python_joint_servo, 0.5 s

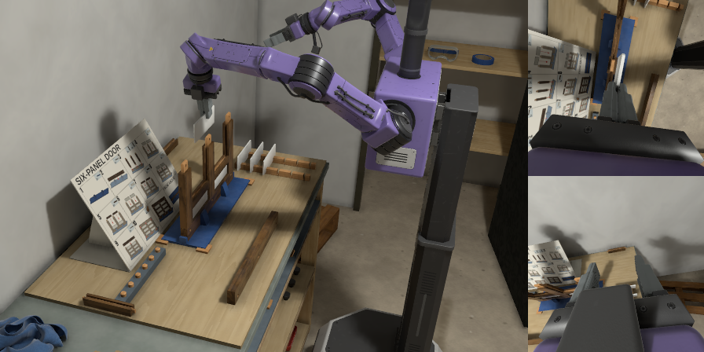R joints 140 54 75 127 -83 -90 103, 514 -158 1329, 87 0 -49, 0 -100 0, 60. L joints 137 30 37 68 0 -98 136, 591 240 1220, 0 -27 -96, -100 1 -1, 5. Torso joints 830. Base. Camera -12 1736 1924, 24 -84 -49, -96 -29 3
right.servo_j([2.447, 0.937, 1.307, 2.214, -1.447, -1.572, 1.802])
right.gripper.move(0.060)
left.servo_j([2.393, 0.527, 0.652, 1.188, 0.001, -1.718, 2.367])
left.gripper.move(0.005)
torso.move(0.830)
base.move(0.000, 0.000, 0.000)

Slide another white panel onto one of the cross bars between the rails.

right.servo_j([2.448, 0.937, 1.307, 2.215, -1.445, -1.573, 1.803])
left.servo_j([2.328, 0.566, 0.632, 1.143, -0.041, -1.695, 2.281])
left.gripper.move(0.000)
